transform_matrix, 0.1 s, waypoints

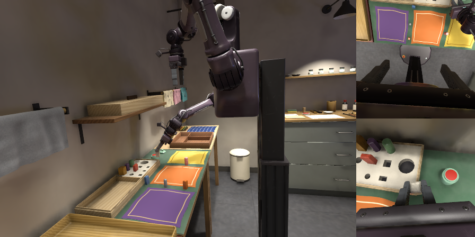R 545 -199 109, 62 15 -77, 23 -97 0, 23. L 307 19 527, 0 0 -100, 0 -100 0, 110. Base. Camera 39 978 519, 28 -95 -17, -96 -27 -7
right matrix: 0.748 0.233 0.621 0.545 0.177 -0.972 0.152 -0.199 0.639 -0.004 -0.769 0.109; gripper: 0.023
left matrix: 1.000 0.000 -0.002 0.307 0.000 -1.000 0.003 0.019 -0.002 -0.003 -1.000 0.527; gripper: 0.110
base: 0.000 0.000 0.000

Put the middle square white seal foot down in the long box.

right matrix: 0.762 0.088 0.641 0.596 0.066 -0.996 0.059 -0.129 0.644 -0.003 -0.765 0.109; gripper: 0.000
left matrix: 1.000 0.000 -0.001 0.307 0.000 -1.000 0.001 0.019 -0.001 -0.001 -1.000 0.527
base: 0.001 0.000 0.000
